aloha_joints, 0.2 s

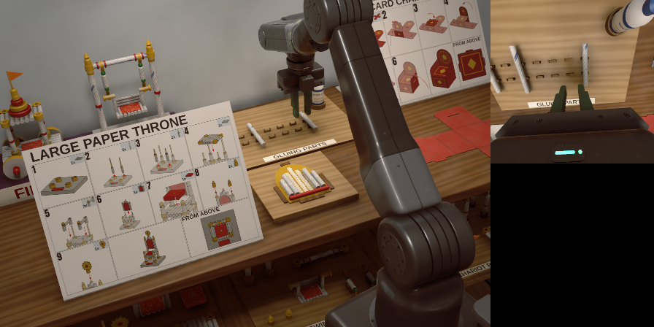R joints 11 54 55 0 71 -1, 682 -183 856, 0 0 -100, -17 -99 0, 22. Torso joints 370. Base. Camera -441 573 1628, 73 -38 -56, -50 -86 -8
[0.186, 0.942, 0.955, 0.001, 1.244, -0.014, 0.20, 0.370, 0.000, 0.000, 0.000]

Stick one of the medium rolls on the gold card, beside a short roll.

[0.212, 1.051, 0.749, 0.000, 1.336, -0.039, 0.20, 0.370, 0.000, 0.000, 0.000]
